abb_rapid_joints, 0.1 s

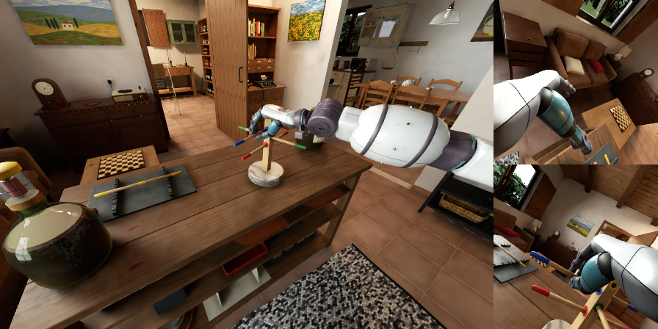R joints 93 79 -56 114 62 -23 27, 793 -353 253, 56 26 -79, 73 29 62, 7, tips 20 44 153, 33 71 155, 9 71 154. L joints 56 53 24 127 43 -105 112, 649 532 359, 78 -36 -51, -23 -92 31, 119, tips 21 14 152, 30 -130 154, 6 -130 154. Torso joints 334. Base. Camera 244 -40 524, 75 -37 -55, -44 -90 0
T_ROB_R: MoveAbsJ [93.3,78.7,-56.2,113.8,61.6,-23.1,27.2], vmax, fine, tool0;
T_ROB_R: g_MoveTo 6.8;
T_ROB_R: Set_thumb [20.5,43.8,153.2];
T_ROB_R: Set_index [33.2,70.6,154.8];
T_ROB_R: Set_middle [8.9,71.4,154.4];
T_ROB_L: MoveAbsJ [55.7,53.3,24.3,127.4,43.4,-104.6,111.7], vmax, fine, tool0;
T_ROB_L: g_MoveTo 119.0;
T_ROB_L: Set_thumb [21.4,13.5,151.9];
T_ROB_L: Set_index [29.9,-129.6,153.6];
T_ROB_L: Set_middle [5.8,-130.1,154.5];
Set_torso [333.9];
Set_base [0.0,0.0,0.0];

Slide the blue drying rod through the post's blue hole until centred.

T_ROB_R: MoveAbsJ [93.8,78.9,-56.7,111.7,65.5,-22.2,23.2], vmax, fine, tool0;
T_ROB_R: g_MoveTo 0.0;
T_ROB_R: Set_thumb [22.0,59.8,148.2];
T_ROB_R: Set_index [31.8,62.3,152.0];
T_ROB_R: Set_middle [8.4,64.9,151.6];
T_ROB_L: Set_index [29.9,-129.5,153.6];
T_ROB_L: Set_middle [5.8,-130.0,154.5];
Set_base [0.0,-0.1,0.0];
